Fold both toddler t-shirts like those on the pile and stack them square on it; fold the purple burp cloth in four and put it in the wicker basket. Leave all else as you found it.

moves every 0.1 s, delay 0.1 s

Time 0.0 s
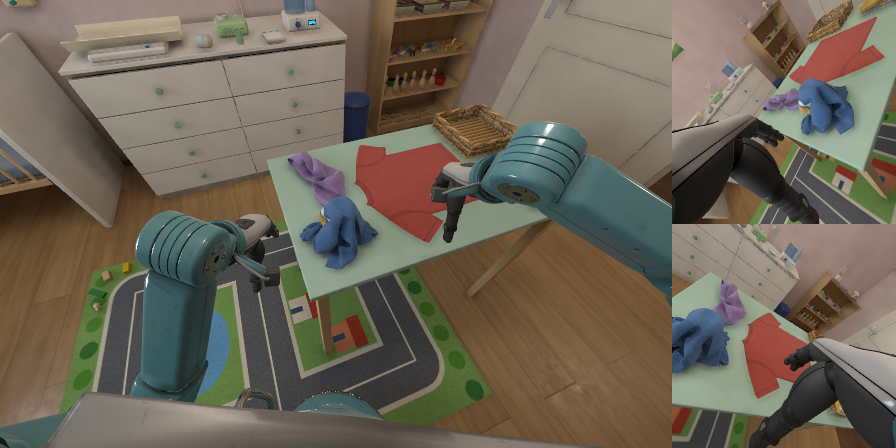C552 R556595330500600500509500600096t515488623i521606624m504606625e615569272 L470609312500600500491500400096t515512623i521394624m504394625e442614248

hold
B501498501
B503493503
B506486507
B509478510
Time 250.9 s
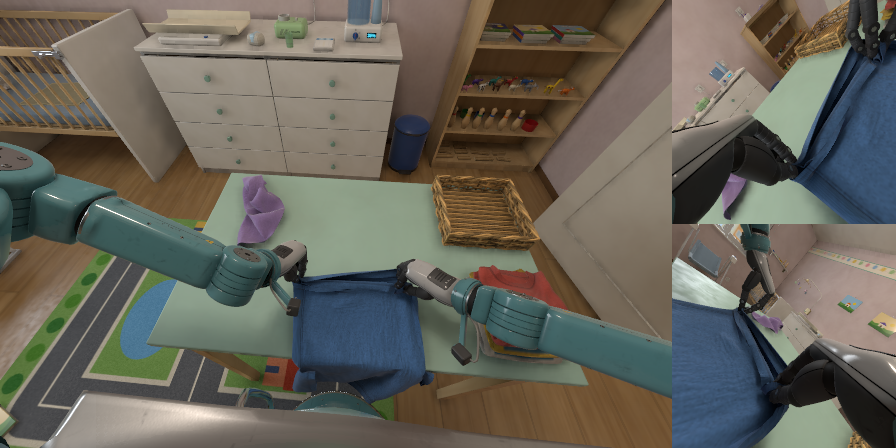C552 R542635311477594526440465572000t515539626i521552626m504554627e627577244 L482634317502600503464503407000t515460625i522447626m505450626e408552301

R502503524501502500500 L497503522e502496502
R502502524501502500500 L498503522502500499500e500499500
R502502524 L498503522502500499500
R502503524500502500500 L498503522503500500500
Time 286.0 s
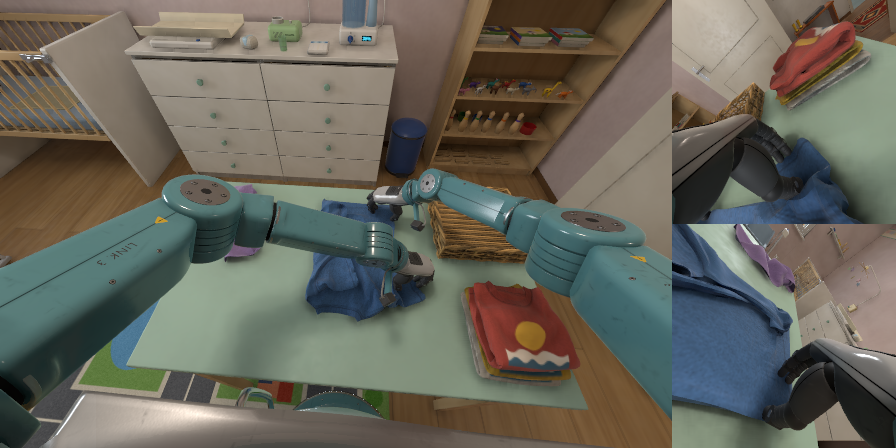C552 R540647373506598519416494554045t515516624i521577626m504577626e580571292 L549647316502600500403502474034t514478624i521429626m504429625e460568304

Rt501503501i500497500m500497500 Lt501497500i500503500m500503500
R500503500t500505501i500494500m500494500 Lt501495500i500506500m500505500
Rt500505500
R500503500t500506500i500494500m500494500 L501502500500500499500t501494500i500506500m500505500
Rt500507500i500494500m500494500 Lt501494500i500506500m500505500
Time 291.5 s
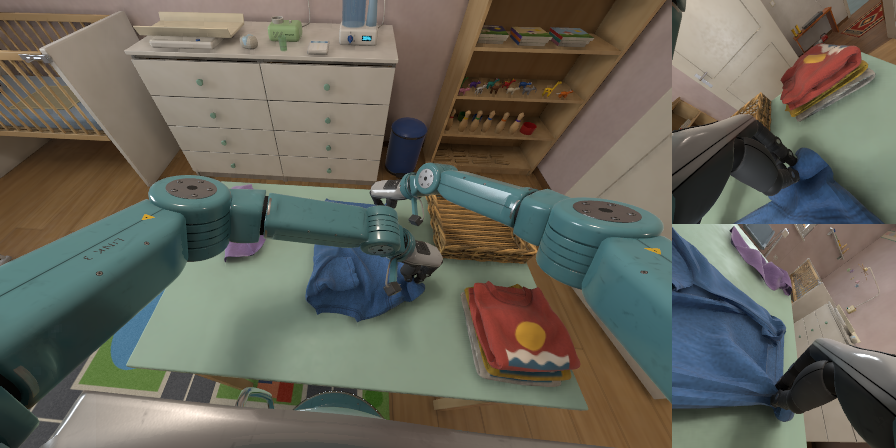C552 R538642373506598520416495554000t512536625i518547624m504547626e582567293 L550637316503600500403503477000t515467624i525454624m504454624e457568304

R498497500501500499500 L498495500500501500500i494509496
L499498500
R500500500500500500500 Li495511495m500506497
Li499513494
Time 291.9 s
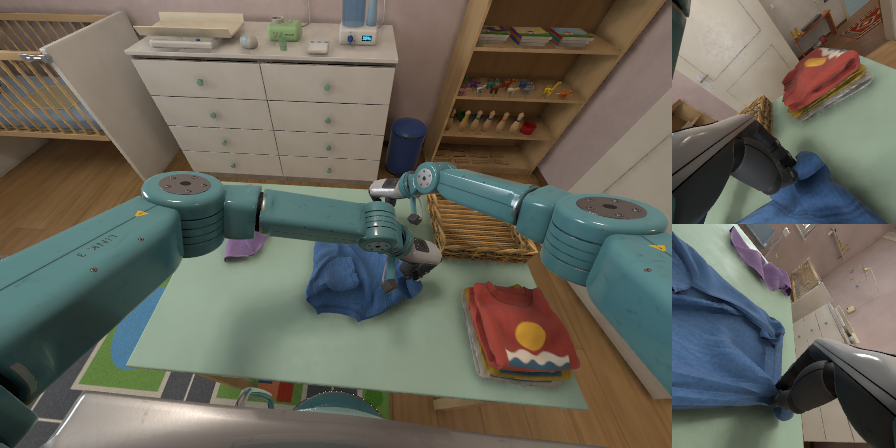C552 R537641373507598521416495554000t512536625i518547624m504547626e583566293 L549635317503600501403503478000t513466624i519452625m505454625e455567305

Lt504481494
hold
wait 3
R499499501 L498497500500500499500
R499498501 L495495501500501499500
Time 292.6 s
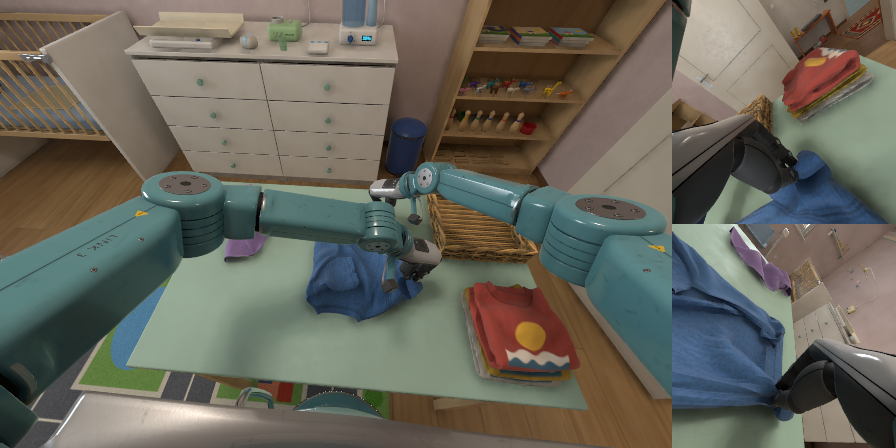C552 R537641373507598521416495554000t512536625i518547624m504547626e583566293 L549635317503600500403503478000t514466624i522453625m504454625e455567305

R498497500500500499500 L492492501501502498500
R497497500 L490490501501503497500
R496496500500501498500 L487488501500504496500
R495495501 L485488502500504496500
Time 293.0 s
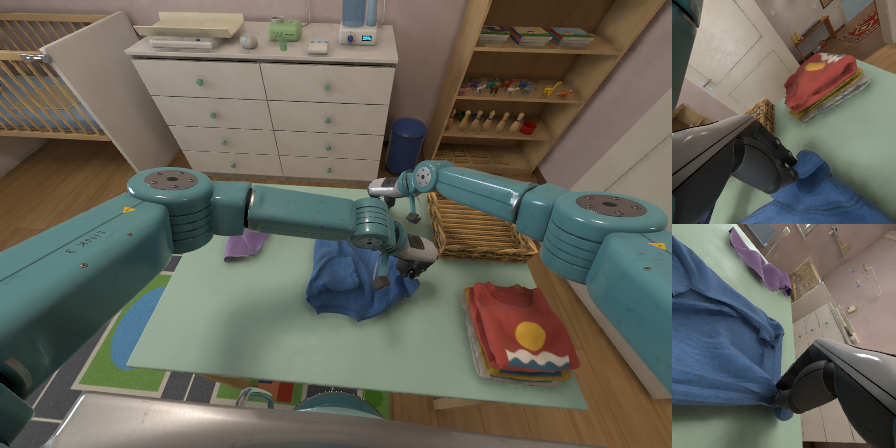C552 R537640373508598521416495554000t512536625i518547624m504547626e583565294 L546632317506600501402506480000t514466624i522453625m504454625e450566306

R495496501500500498500 L484490503501504496500
R495498500e495493504 L483493502501505496500
R494499500500500498500e494493504 L482495502500506496500
R494499501500500498500 L481498502500506495500
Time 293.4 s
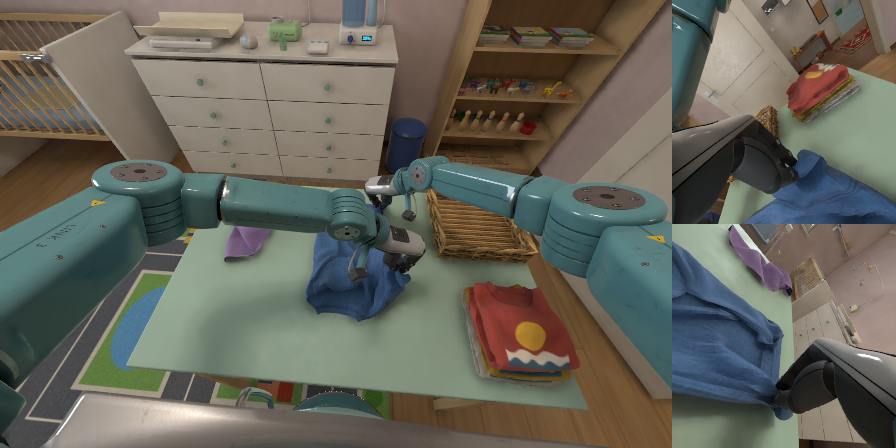C552 R534639373510597520416498554000t512536625i518547624m504547626e581562295 L540627318513599502402513487000t514466624i522453625m504454625e441564307

R493500501500499498500 L481499503500507495500
R494500500501499497500 L480499502500508495500
R494500500501499497500 L480499503500508495500
R493500500501499497500 L480500503500507495500
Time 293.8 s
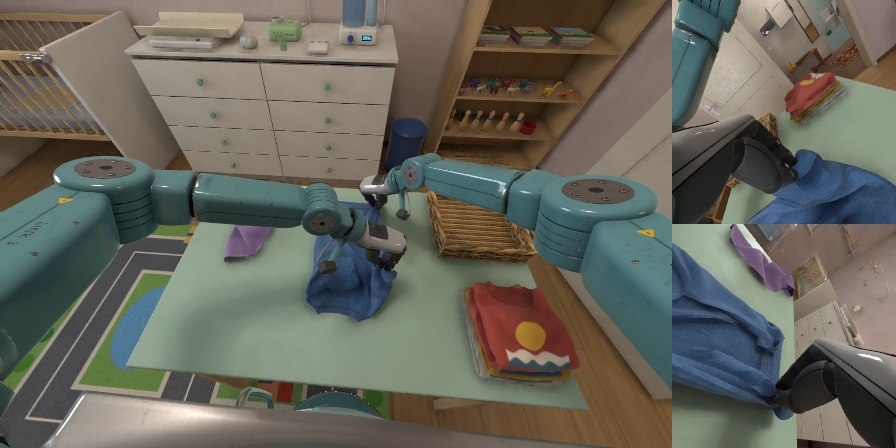C552 R532638374514597521415501553000t512536625i518547624m504547626e578561296 L532626319520598500402520497000t514465624i522452625m504454625e432562306

R493501500 L481500503500507495500
R493501501501500498500 L481501502499508495500
R494501501501499497500 L482503502499508496500
R493501500501499497500 L483505502500507496500
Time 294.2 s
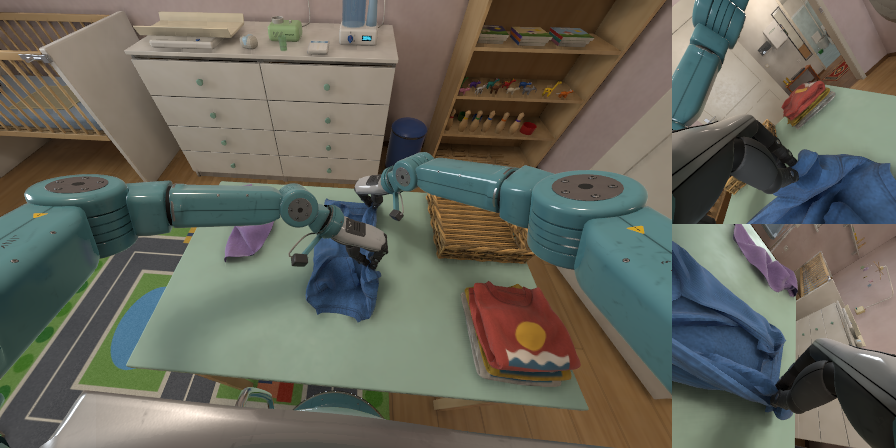C552 R529639374517596522415503553000t512536625i518547624m504547626e575560297 L524626320527596497404527508000t514465624i522452625m504454625e423567303

R494503500502499498500 L484507503500507496500
R493504500502499498500 L484510503499507496500
R493505500502499498500 L485513502499506496500
R494506500502500498500 L485515502499506496500
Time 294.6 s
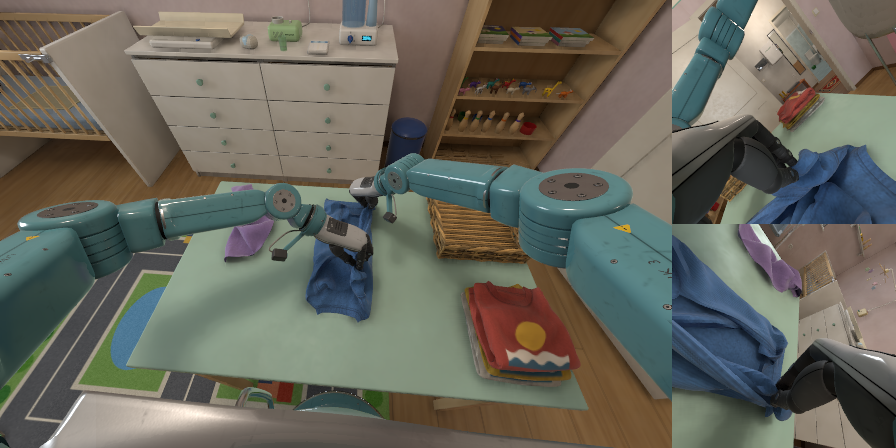C552 R526640374520595525414505551000t512536625i518547624m504547626e572560297 L517629321533594493407533517000t514465624i522452625m504454625e419574298

R494506500502500498500 L487515502499506496500
R495505500501499498500 L490513502500505497500e503508496
R496504500501499498500 L492510501500504498500e502504498
R497503500 L495508501500503498500
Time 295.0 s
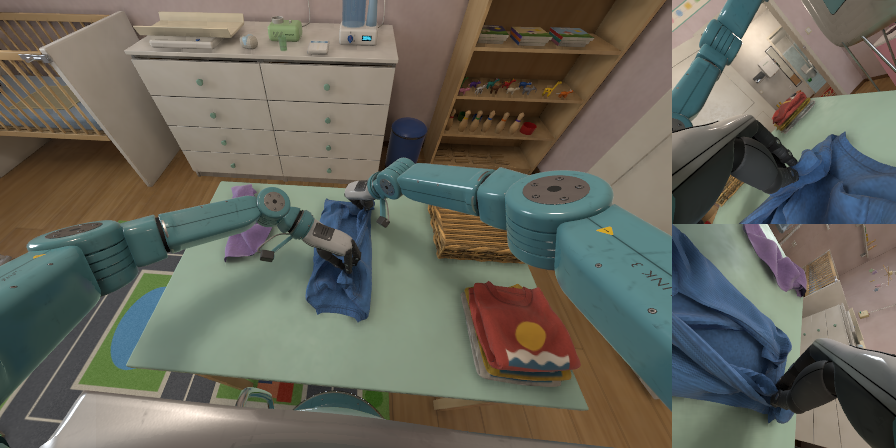C552 R524642374523593527414506551000t512536625i518547624m504547626e569561297 L511635321537592489411539524000t514465624i522452625m504454625e419579294

L497504501
L499501500
L500500500
hold
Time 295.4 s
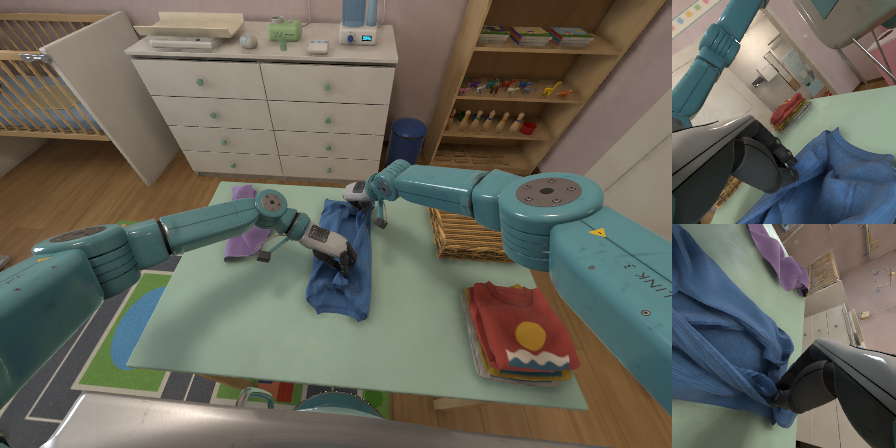C552 R523643374524593528414507550000t512536625i518547624m504547626e567562297 L510637322539591488413541527000t514465624i522452625m504454625e420581294

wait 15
L500501500
R499501500 L499502500499500499500
L499504501
R498500501500501499500 L498505501500500498500
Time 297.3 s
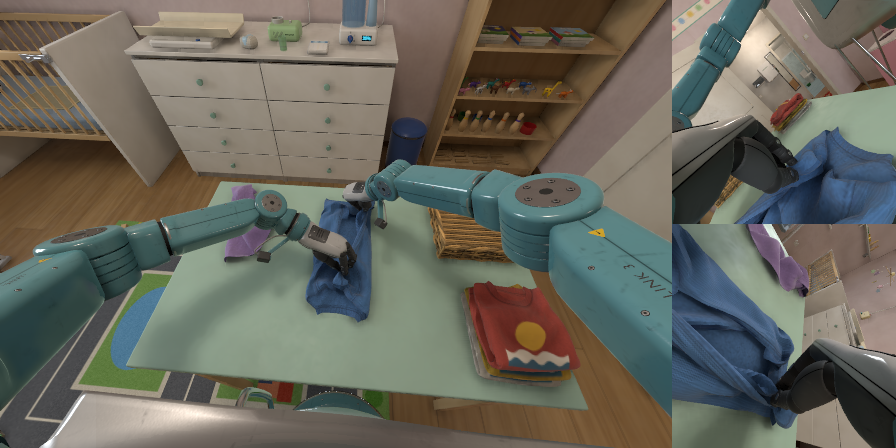C552 R523643374524593528414507550000t512536625i518547624m504547626e567562297 L510637322540591488413542526000t514465624i522452625m504454625e420581294

R498500501 L498505501500500498500
L498505501499500498500
R499501500 L499504501499500498500
hold
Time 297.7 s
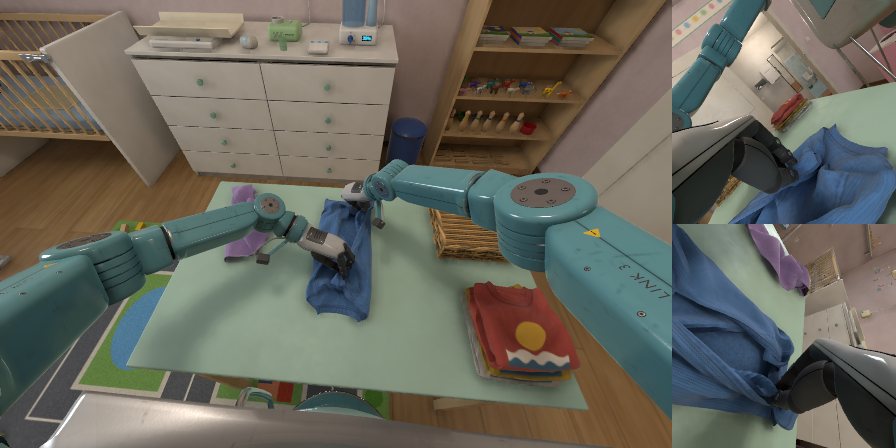C552 R523643374525593528414507551000t512536625i518547624m504547626e566562297 L509640322542590487414544526000t514465624i522452625m504454625e421583293

R499500500499500499500 L499501500
hold
R500500500500500500500
hold
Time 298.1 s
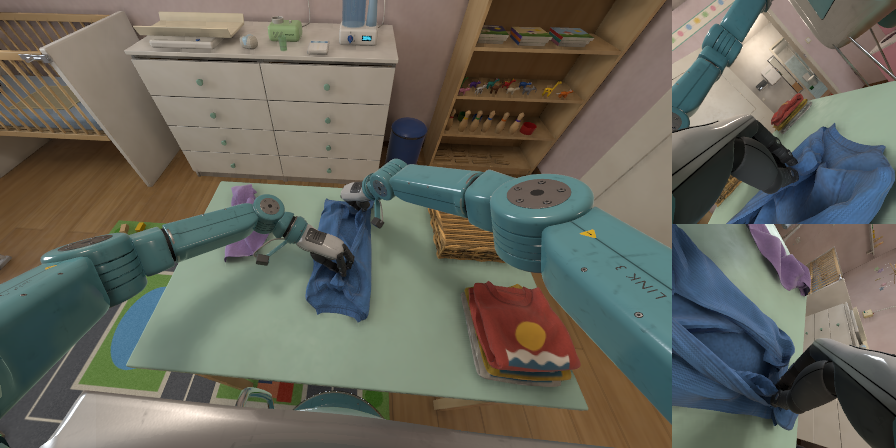C552 R522643374525593527414508551000t512536625i518547624m504547626e565562297 L509640322543589487414545526000t514465624i522452625m504454625e421584292

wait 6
Rt505522492i502489495m501495497 Lt502483494i498511495m501505497
R500499500t504510496i503499499m500504499 L499499500t502492497i499500499m500495499
Rt503495499i503515502m500516500 Lt501505499i500485501m500484500
R500499500t503487499i502523501m500520501 L498499500t500512501i498478501m500481501
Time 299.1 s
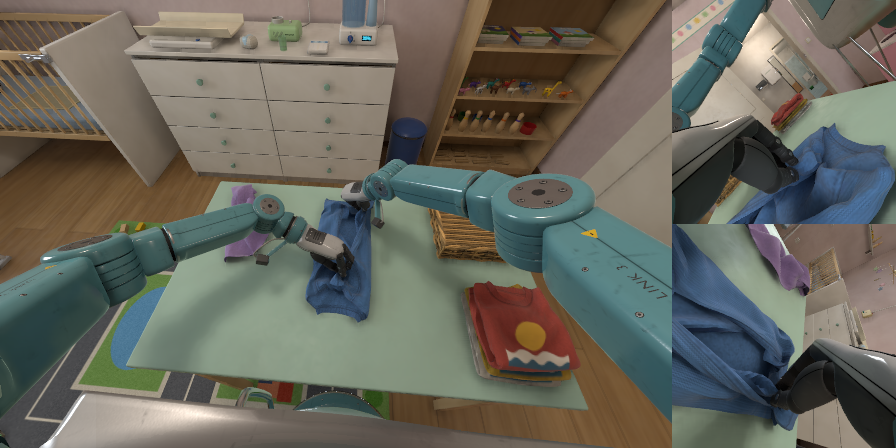C552 R522643374525593527415508551000t512536625i518547624m504549625e565562297 L509640322543589487414545526000t515465624i524452625m505452625e421583292

Rt503484500i502523500m500515500 Lt500515501i498478500m500484500
R500499500t501489500i501514500m500511500 L498499500t500510501i498487500m500488500
R500499500t500496500i501504500 Lt500504500i499495500
R500499500m500503500 L499499501
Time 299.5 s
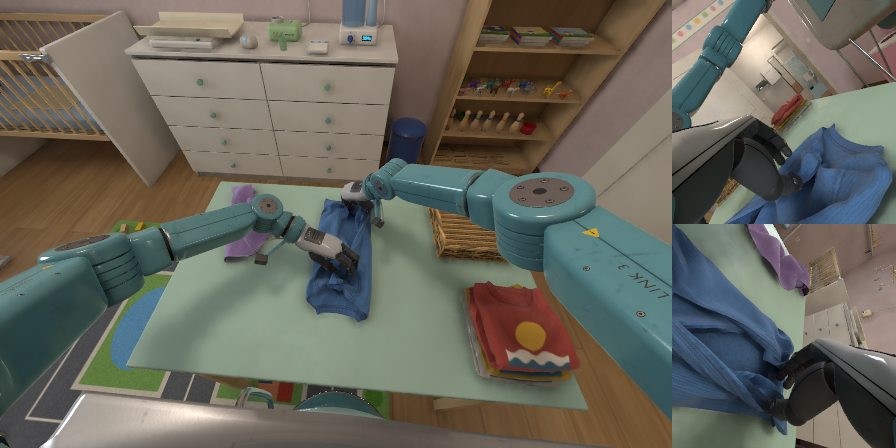C552 R522642374525593527415508551032t515523624i521571625m504568625e566562297 L508639322543589487414545526031t515477624i521429625m504432625e420583292

R500499500 L499499501i500501500m500499500
Rt500501500 L498499500
hold
L500500500
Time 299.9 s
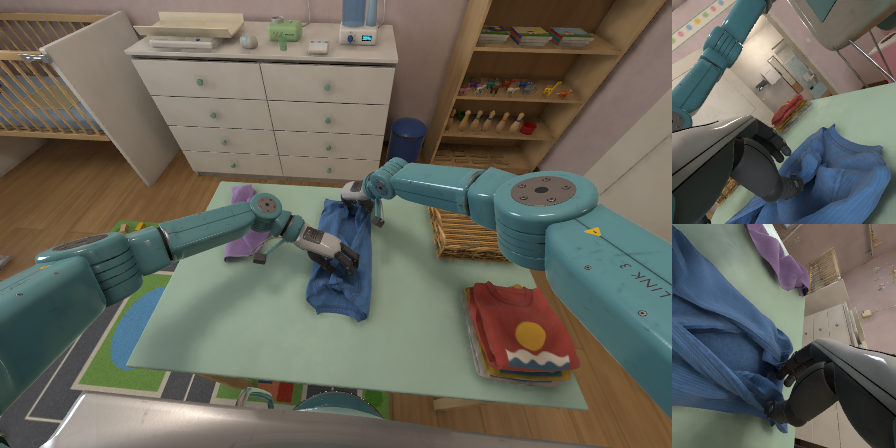C552 R522642374525593527415508551034t515522624i521571625m504571625e566562297 L507639322543589487414545526034t515478624i521429626m504429625e420583292

hold
hold
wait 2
R499498500 L498498501
R498495500 L496496501
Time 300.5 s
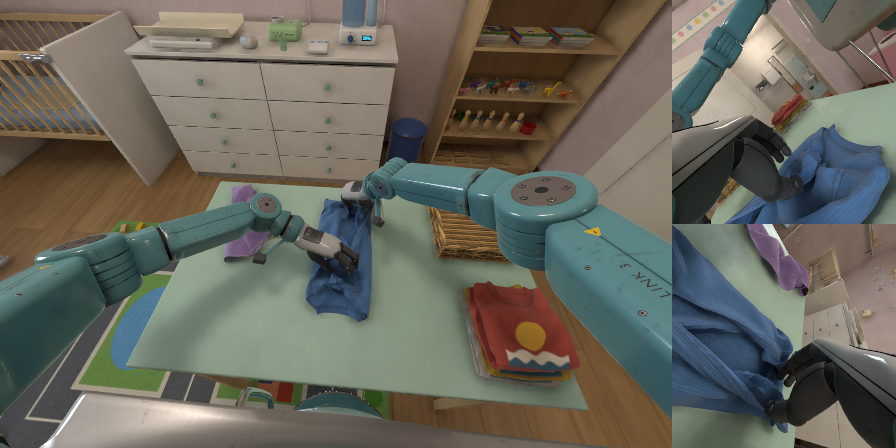C552 R522642374525593527415508551033t515523624i521571625m504571625e566562297 L507639322543589487414545526034t515478624i521429625m504429625e420583292

R498493500 L494494501
R498491500 L492492501
R499489500 L490490502500499500500
R500487500500501501500 L489489501500498501500
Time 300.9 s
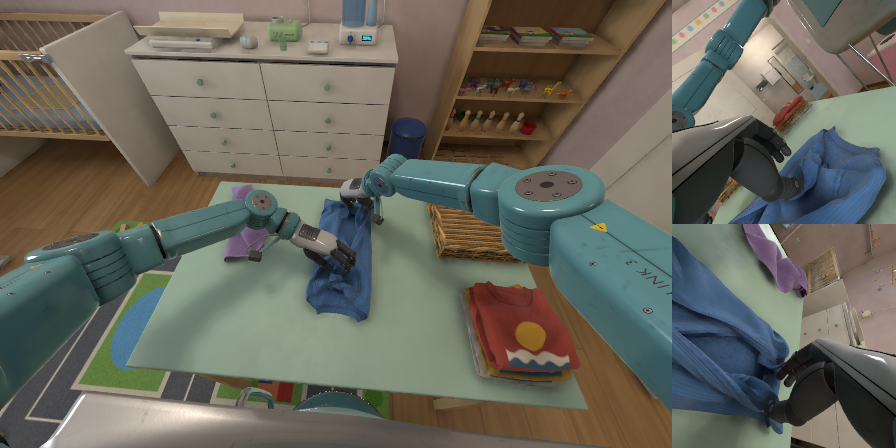C552 R521639374525593527415508551033t515523624i521571625m504571625e567559298 L505637323543589487414545526034t515478624i521429625m504429625e417582292

R502487499499503504500e509486503 L489490500500495502500
R504487498499504505500e512486502 L489490499501492504500
R505487497499504505500e516487501 L489489498501491505500
R507487495499505506500 L489489497500491505500e479483497
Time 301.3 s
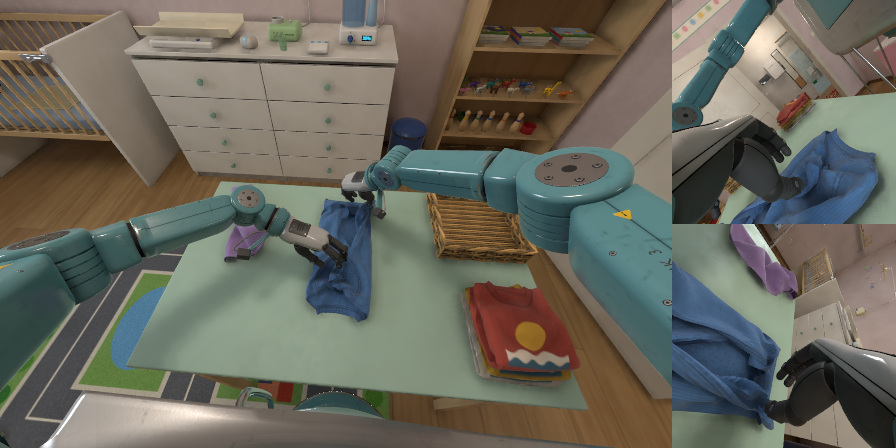C552 R522634374522594526416505554033t515523624i521571625m504571625e571554299 L500632323540591491411542520034t515478624i521429625m504429625e410578290

R509488494499505506500e522491498 L489490496500491505500e480483497
R511488494499504505500e524495496 L490490496501491504500e482483496
R511490493499504505500e523496496 L491492495501492504500
R510490494500504504500 L492492495500494503500
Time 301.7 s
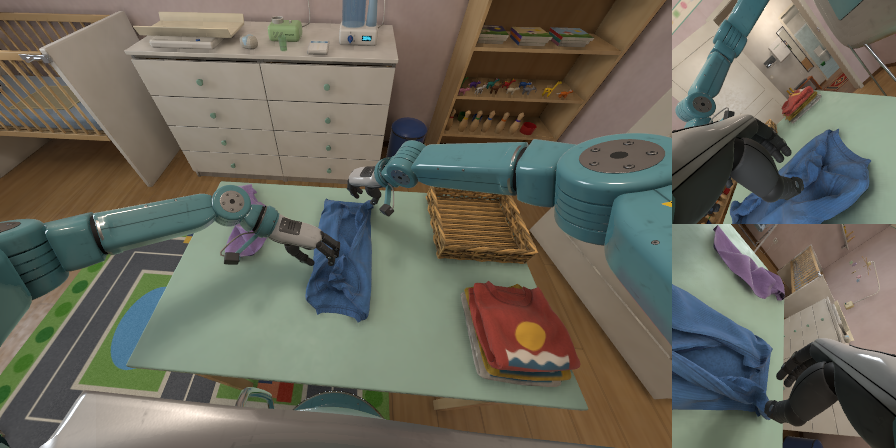C552 R526629372516596523420499560033t515523624i521571625m504571625e580550298 L495628322535594497407535507034t515478624i521429625m504429625e401571289

R509493495500503503500 L494494496500495502500
R507495497499501502500 L496496497500496502500
L498498498
R500500499500500501500
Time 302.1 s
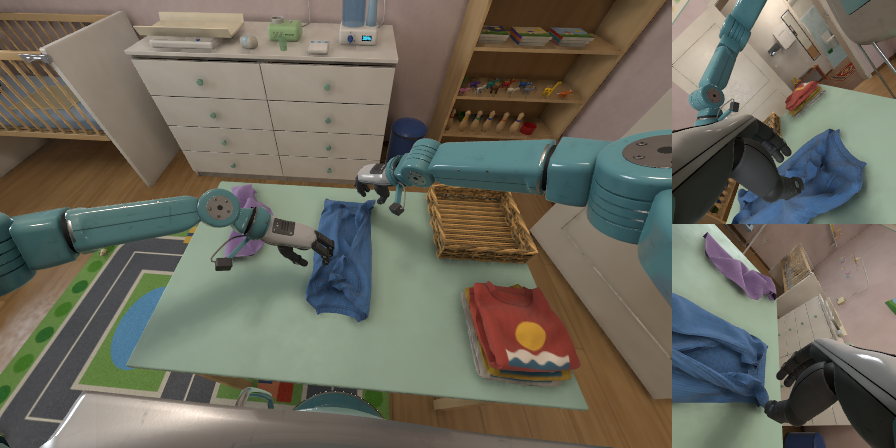C552 R529625370512597522423495563033t515523624i521571625m504571625e586548297 L492625320531595500405531500034t515478624i521429625m504429625e397566288

hold
hold
R502500502500501501500 L502501500500500501500t500502500i500497500m500497500
R504500504501501503500 L505501500500501503500t500508500i500491500m500492500
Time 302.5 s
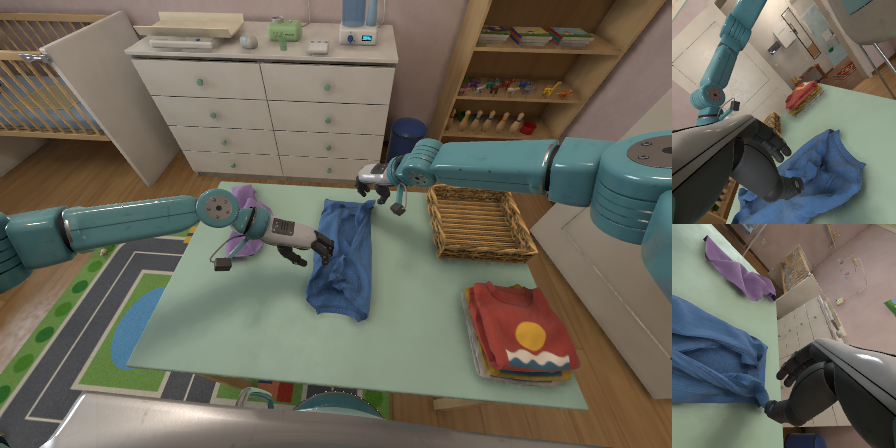C552 R529625369511597522423494563033t515523624i521571625m504571625e587548297 L492625320531595500405531500034t515478624i521429625m504429625e396566288

R506501505501501506500 L508500500500501505500t500512500i500488500m500488500
R507501506501501508500 L511500500501501507500
R507502508502501510500 L512500500501501509500
R507503509503502511500 L513501500500501510500
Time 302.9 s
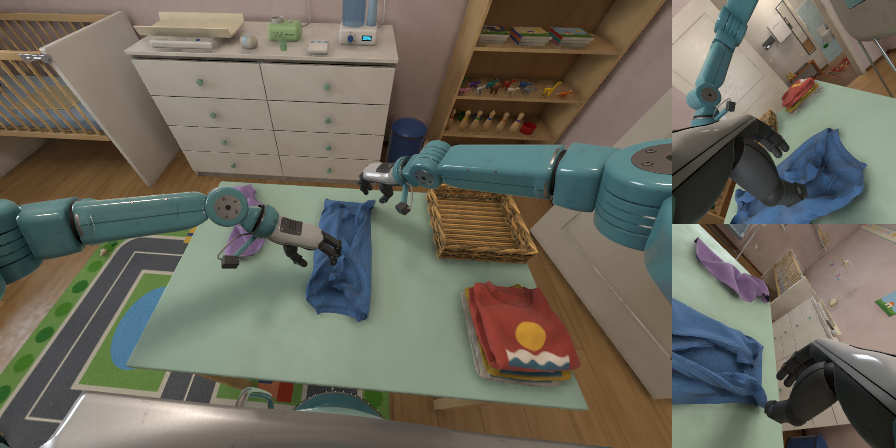C552 R531625371504597523424488564033t515523624i521571625m504571625e589550296 L495625320524597500403524501055t515488624i521418626m504418625e400564291

R507504509503502511500 L513502501500501510500
R507505508502502511500 L512502501500501510500
R506506507502502511500 L511502501500501510500
R506506507503501511500 L511503501501502510500
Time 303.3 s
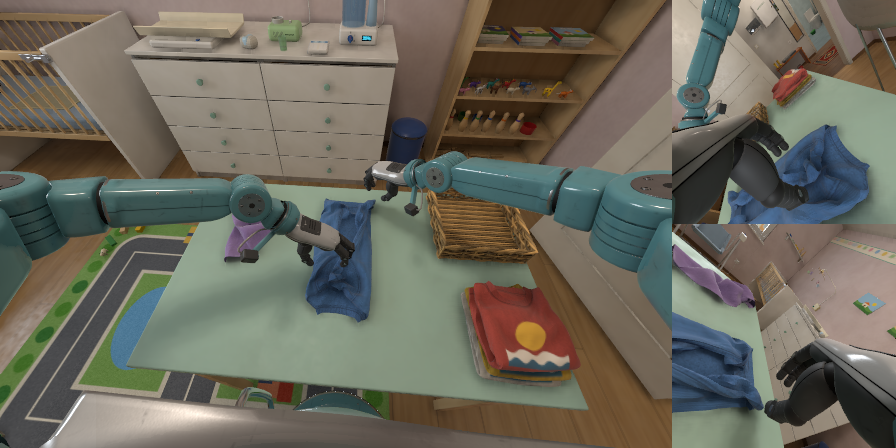C552 R533627375489596527429473566033t515523624i521571625m504571625e593559292 L500626320509600500400509502058t515490624i521417625m504416625e408560298

R505507507503501511500 L510504501501502510500
R504508506503502511500 L508504501500501509500e521492511
R502508506503502508500 L507505501500501508500
R502510505503501505500 L506508501501501507500
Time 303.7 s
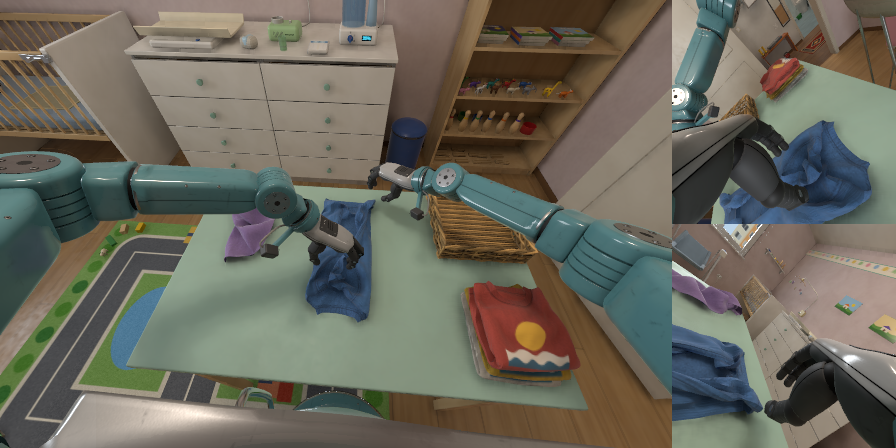C552 R535630378474592531437460566033t515523624i521571625m504571625e591573287 L503628321495600500400495504058t515490624i521417625m504416625e417557304

R500513505503501504500 L506512501501501506500
R500516504503502503500 L505515502500502505500
R499516504 L504516501500502505500
R499515503502501501500 L503515501500501504500
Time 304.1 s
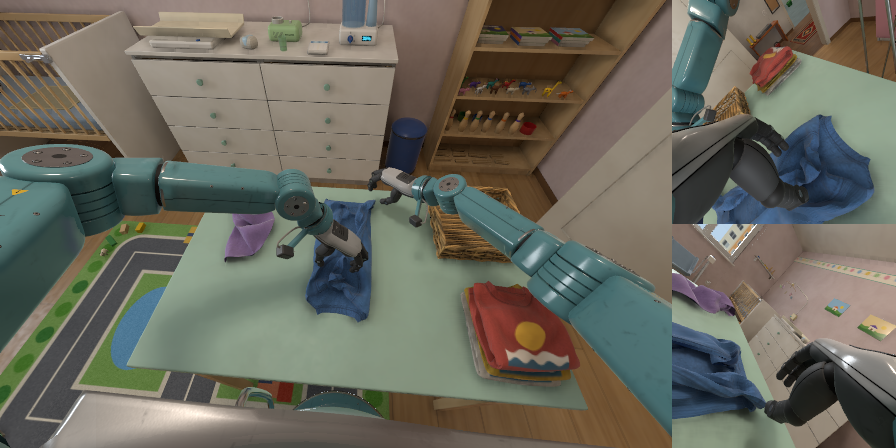C552 R535635380468588535441453566033t515523624i521571625m504571625e584581285 L506633321485599501401485506058t515490624i521417625m504416625e424558306

R497510502502501501500 L502511501500501504500
R495506501502501501500 L499506501501501503500
R491501502 L493502501
R487500502 L487500501
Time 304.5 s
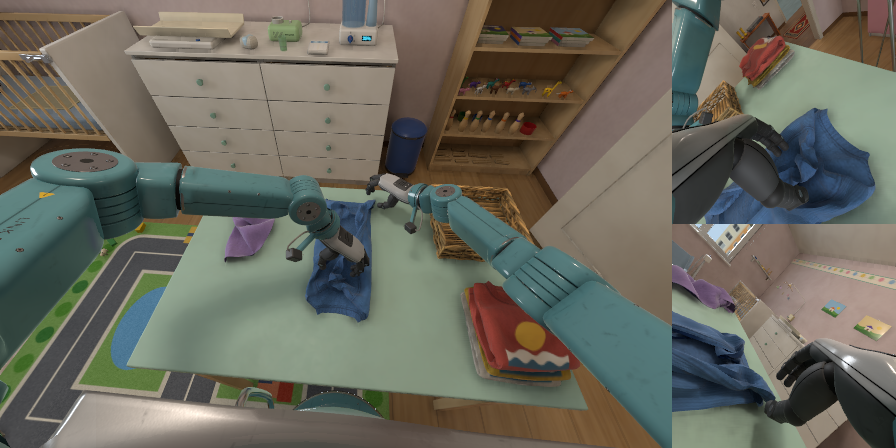C552 R534640381467587537443450565033t515523624i521571625m504571625e578584285 L506637322479598502403479508058t515490624i521417625m504416625e429560307

R486498502 L485499501
R488496501 L486499501
R490492500 L487498501
R491490500 L487497501
